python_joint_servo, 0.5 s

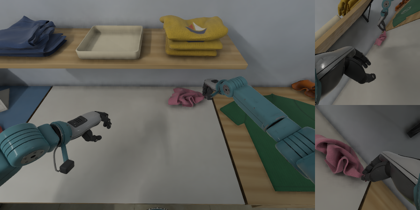R joints 51 26 -44 59 37 -40 12, 667 -253 57, 16 2 -99, 97 17 16, 0, tips 14 37 126, 19 54 126, 4 52 127. L joints 2 52 -18 140 31 -57 22, 389 192 157, 23 -13 -97, -84 48 -26, 31, tips 15 -24 124, 21 -70 125, 4 -70 125. Torso joints 353. Base. Head 0 50. Camera 130 0 606, 65 0 -76, 0 -100 0
right.servo_j([0.887, 0.456, -0.767, 1.028, 0.642, -0.705, 0.217])
right.gripper.move(0.000)
right.move_thumb(0.014, 0.037, 0.126)
right.move_index(0.019, 0.054, 0.126)
right.move_middle(0.004, 0.052, 0.127)
left.servo_j([0.043, 0.905, -0.321, 2.439, 0.549, -0.998, 0.386])
left.gripper.move(0.031)
left.move_thumb(0.015, -0.024, 0.124)
left.move_index(0.021, -0.070, 0.125)
left.move_middle(0.004, -0.070, 0.125)
torso.move(0.353)
base.move(0.000, 0.000, 0.000)
head.move(-0.001, 0.867)

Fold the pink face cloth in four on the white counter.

right.servo_j([0.864, 0.481, -0.760, 1.102, 0.621, -0.735, 0.254])
right.move_thumb(0.017, 0.064, 0.116)
right.move_index(0.019, 0.039, 0.120)
right.move_middle(0.005, 0.041, 0.121)
left.servo_j([0.043, 0.905, -0.321, 2.439, 0.548, -0.999, 0.386])
left.gripper.move(0.032)
left.move_thumb(0.015, -0.023, 0.124)
head.move(-0.001, 0.864)
